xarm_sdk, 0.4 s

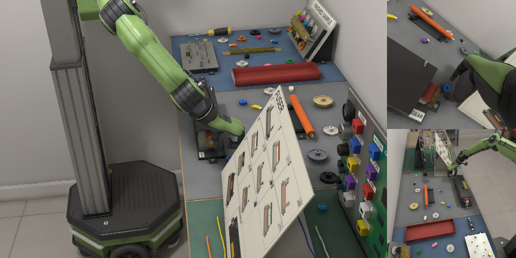R 370 -679 37, 0 0 -100, 100 -6 0, 20, tips 15 23 124, 15 71 125, 6 44 74, -10 40 66. Base. Camera 158 -1817 843, 8 84 -53, 99 -14 -6
arm.set_servo_cartesian([369.6, -679.3, 36.9, 179.8, -0.1, 86.4])
arm.set_gripper_position(177)
arm.move_thumb(14.7, 22.6, 123.9)
arm.move_index(15.0, 71.4, 125.3)
arm.move_middle(6.2, 43.8, 74.4)
arm.move_ring(-10.2, 40.1, 65.7)
base.move(0.0, 0.0, 0.0)

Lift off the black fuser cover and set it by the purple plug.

arm.set_servo_cartesian([369.5, -679.0, 85.0, 179.8, -0.1, 86.4])
arm.set_gripper_position(178)
arm.move_thumb(14.9, 22.6, 124.0)
arm.move_index(14.8, 70.9, 125.2)
arm.move_middle(6.1, 43.9, 74.7)
arm.move_ring(-10.2, 40.0, 64.9)
base.move(0.1, 0.0, 0.0)
